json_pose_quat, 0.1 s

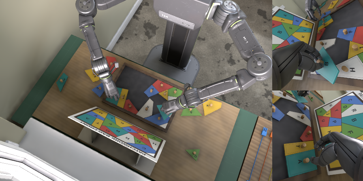R 567 -136 77, 0 -1 -100, 59 81 0, 26, tips 13 20 104, 20 59 106, 5 59 106, -8 33 56, -18 33 50. L 518 149 85, -1 1 -100, -54 84 1, 7, tips 12 -30 105, 20 -49 105, 5 -50 106, -8 -33 52, -18 -34 45. Base. Camera 933 196 1280, -33 -18 -92, -45 89 -1
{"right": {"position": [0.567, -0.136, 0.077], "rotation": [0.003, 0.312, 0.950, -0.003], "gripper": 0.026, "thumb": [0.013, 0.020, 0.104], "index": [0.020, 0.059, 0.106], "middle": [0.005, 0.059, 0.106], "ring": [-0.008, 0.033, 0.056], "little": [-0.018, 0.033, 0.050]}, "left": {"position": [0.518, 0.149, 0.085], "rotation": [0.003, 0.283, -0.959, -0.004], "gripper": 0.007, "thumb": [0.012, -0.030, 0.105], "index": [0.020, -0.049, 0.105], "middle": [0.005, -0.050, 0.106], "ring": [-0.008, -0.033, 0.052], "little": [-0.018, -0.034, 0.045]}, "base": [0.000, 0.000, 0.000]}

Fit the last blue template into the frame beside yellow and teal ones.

{"right": {"position": [0.561, -0.208, 0.069], "rotation": [-0.001, 0.206, 0.978, 0.000], "ring": [-0.008, 0.033, 0.055]}, "left": {"position": [0.523, 0.065, 0.085], "rotation": [0.002, 0.328, -0.945, 0.000], "gripper": 0.000, "thumb": [0.013, -0.039, 0.102], "index": [0.019, -0.046, 0.104], "middle": [0.005, -0.047, 0.105], "ring": [-0.008, -0.033, 0.051]}}
